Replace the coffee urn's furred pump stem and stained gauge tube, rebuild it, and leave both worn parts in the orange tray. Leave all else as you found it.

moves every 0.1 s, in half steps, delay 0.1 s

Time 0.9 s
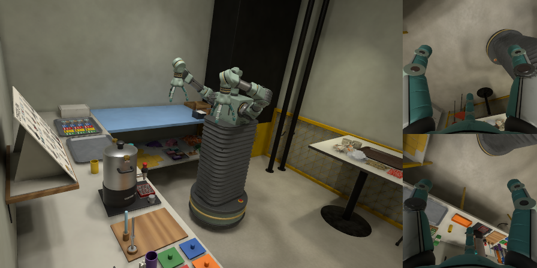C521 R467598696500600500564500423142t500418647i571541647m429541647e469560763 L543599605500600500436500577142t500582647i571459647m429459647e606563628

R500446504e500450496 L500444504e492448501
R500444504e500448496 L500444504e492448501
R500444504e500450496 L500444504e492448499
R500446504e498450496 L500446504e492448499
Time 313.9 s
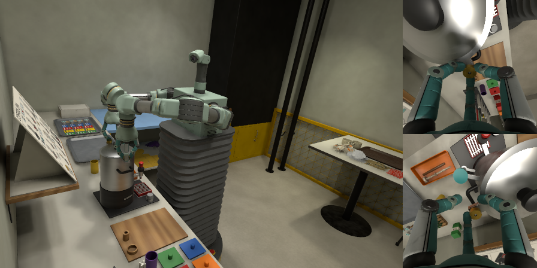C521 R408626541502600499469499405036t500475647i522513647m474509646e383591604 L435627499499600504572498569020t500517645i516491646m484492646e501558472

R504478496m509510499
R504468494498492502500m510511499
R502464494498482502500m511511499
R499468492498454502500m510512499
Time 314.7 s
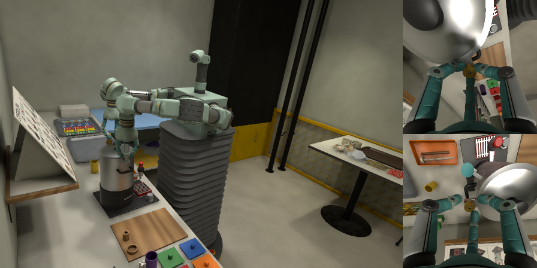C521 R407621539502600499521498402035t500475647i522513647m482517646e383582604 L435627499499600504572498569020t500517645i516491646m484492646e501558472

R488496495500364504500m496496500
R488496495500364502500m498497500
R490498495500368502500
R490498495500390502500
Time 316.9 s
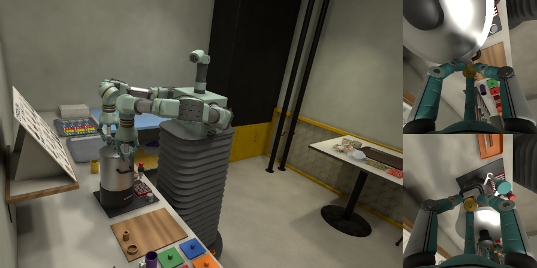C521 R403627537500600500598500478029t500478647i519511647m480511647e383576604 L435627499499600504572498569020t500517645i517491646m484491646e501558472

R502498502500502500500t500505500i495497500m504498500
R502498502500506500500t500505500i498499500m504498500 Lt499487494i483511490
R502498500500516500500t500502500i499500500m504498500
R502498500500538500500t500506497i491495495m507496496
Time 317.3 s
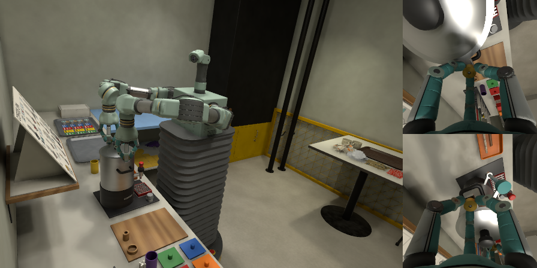C521 R402627537500600500597500475023t500481647i517510648m483510647e383576604 L435627499499600504572498569020t500517645i517491646m484491646e501558472

R502498502500560500500t500510495i485491492m512492493e500526494
R502498502498586500500t500512494i483491491m513491492
R502498502498604500500i482493491
R502498502500616500500t500512494i480495490m513488492
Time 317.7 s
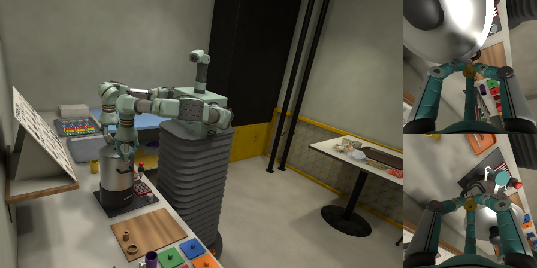C521 R403627537500600500579500439020t500483646i519504646m487513646e383580604 L435627499499600504572498569020t500517645i517491646m484491646e501558472

R502496502500620500500t500513494i476497489m513485491
R502496500500612500500t500515492i473498487m512481489
R502496500500598500500i472500487m509477490
R500496500498566500500i475503489m508474489
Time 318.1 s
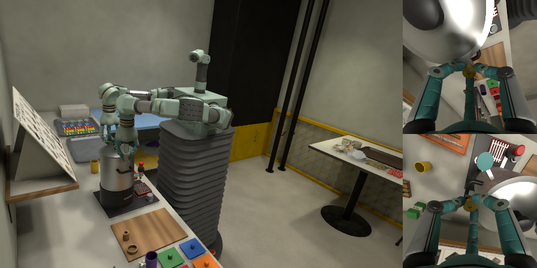C521 R403627537500600500529500404019t500483646i516501645m490517645e383584603 L435627499499600504572498569020t500517645i517491646m484491646e501558472

Ri477506490m508472489
R498496500t501515492i476507490m507471488
R498496500500504502500i475508490m509473488
hold
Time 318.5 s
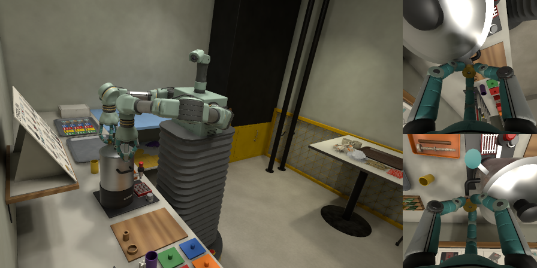C521 R403627537500600500514499401019t500484646i516501645m486513646e383586603 L435627499499600504572498569020t500517645i517491646m484491646e501558472

hold
R500496500500502500500 Lt499488494i482511490
Rt500507497i489499496m507488495 Lt499494497i490506495m511504495
Rt500499500i499500500m501500500 Lt500500501i500501500m501500500
R500496500t500498500i501501500m499501500 Lt500502500i501500500m499499500
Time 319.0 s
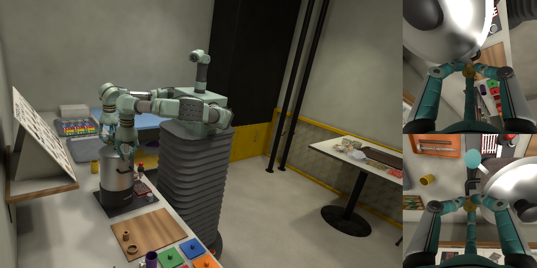C521 R403627537500600500513500401020t500483646i517500645m486513646e383585603 L435627499499600504572498569021t500517645i517490646m484491646e501558472

Rt500498500i501503500m497501500 Lt500503500i502499500m498498500
Rt500497500i502504500m496501500 Lt500504499i503498499m498498499
Rt500495500i505507500m494501500 Lm498498500
Rt500495500i506508500m495499500 Lt500502500i503499500
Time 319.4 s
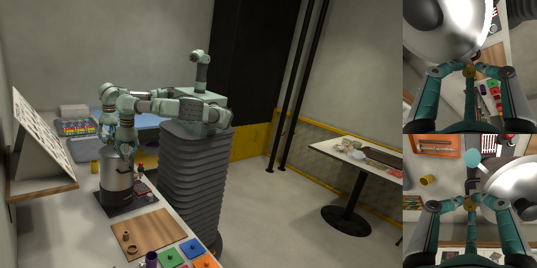C521 R403627537500600500513500401026t500479646i520502645m483515646e383585603 L435627499499600504573498569027t500521645i519489646m481489646e501558472

Ri503510501 Lt500502501i502499501m498499501
Ri500507501m498498500 Lt500503501
hold
Lm499499500
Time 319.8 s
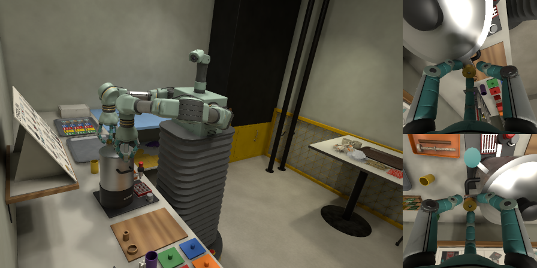C521 R403627537500600500513500401035t500475646i523512646m479514646e383585602 L435627499499600504573498569032t500524646i522488647m479488646e501558472

hold
Li500499500
hold
R502490502 L502490502i501499500
R502478502 L502478502
R503456508 L506456502
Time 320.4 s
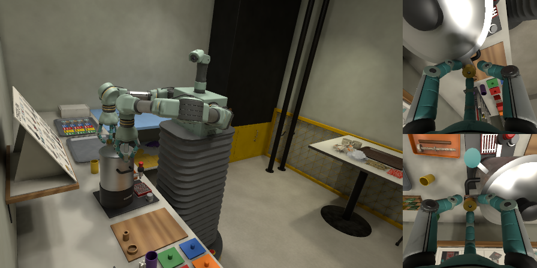C521 R403626537500600500513500401034t500475646i522513646m479513646e383585602 L435626499499600504573498569034t500525646i522487647m479487646e501557472

R502434520 L516434499
R500428550 L546426494498498500500
R499440590 L585436487
R498456629 L625452478496494498500i499500500
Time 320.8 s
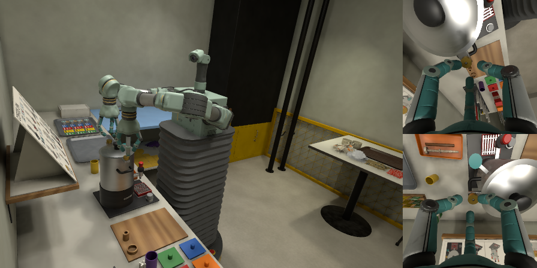C521 R402616543500600500513500401034t500475646i522513646m479513646e382578607 L441616498499600503572498569034t500525646i523487647m479487646e507551471

R498466657 L650464472494494498500t500501501
R499470665 L660470471494494498500
R499472661500500500500 L656472472496494498500
R499476637 L635476477
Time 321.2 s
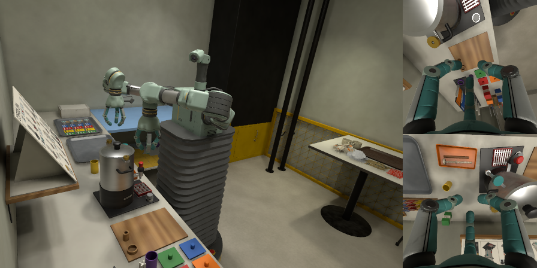C521 R402611568500600499513499401034t500475646i522513646m479513646e378576630 L465611493499600500570501571035t500526647i522487647m479487646e531549466

R498482602 L601482482
R499490564 L563490489
R501494532 L532494494
R499498514
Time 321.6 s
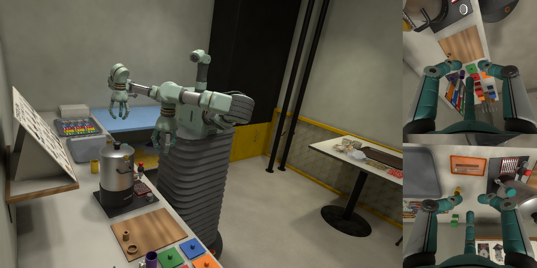C521 R401609582500600499513499401034t500475646i522513646m479513646e379576643 L478609491499600500569500572035t500526647i522487647m479487646e544550466

R500498504
L502498502
hold
hold
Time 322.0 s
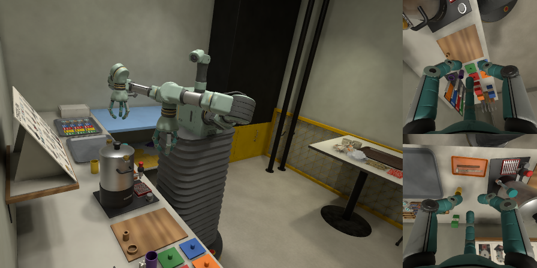C521 R401609582500600499513499401034t500475646i522513646m479513646e379576644 L479609491500600500569500572035t500526647i522487647m479487646e545550466

hold
hold
hold
hold
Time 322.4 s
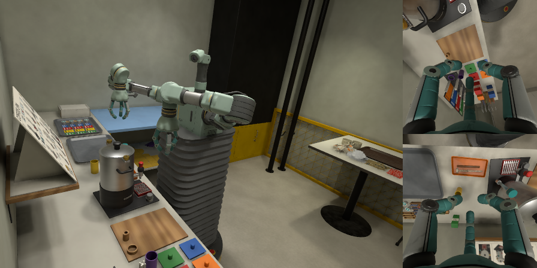C521 R401609582500600499513499401034t500475646i522513646m479513646e379576644 L479609491500600500569500572035t500526647i522487647m479487646e545550466

hold
hold
hold
hold
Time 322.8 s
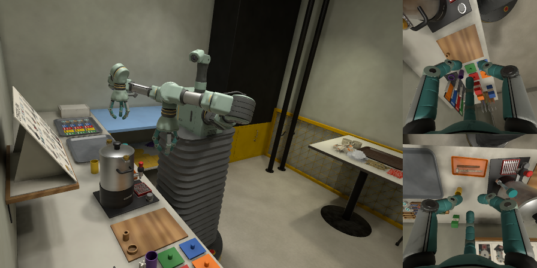C521 R401609582500600499513499401034t500475646i522513646m479513646e379576644 L479609491500600500569500572035t500526647i522487647m479487646e544550466

done
